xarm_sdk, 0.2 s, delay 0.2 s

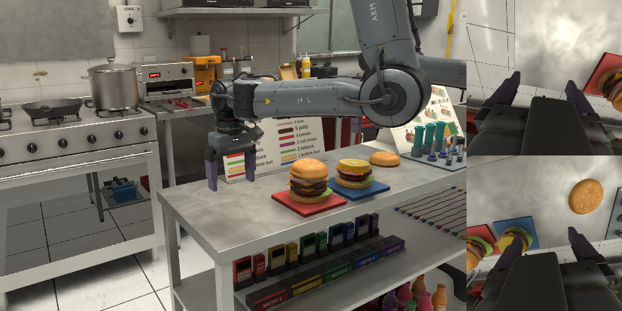R 344 -207 959, 0 1 -100, 0 -100 -1, 94. L 284 329 916, 0 0 -100, 1 -100 0, 94. Base. Camera -453 735 1246, 83 -46 -30, -50 -87 -3
right.set_servo_cartesian([344.3, -207.5, 959.0, -179.5, 0.1, -0.1])
right.set_gripper_position(848)
left.set_servo_cartesian([283.6, 329.4, 916.1, -180.0, 0.0, 0.4])
left.set_gripper_position(848)
base.move(0.0, 0.0, 0.0)

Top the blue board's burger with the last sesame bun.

right.set_servo_cartesian([364.6, -291.1, 916.4, -179.8, 0.0, -0.1])
left.set_servo_cartesian([283.7, 329.4, 916.1, -180.0, 0.0, 0.4])
base.move(-0.1, 0.0, 0.0)
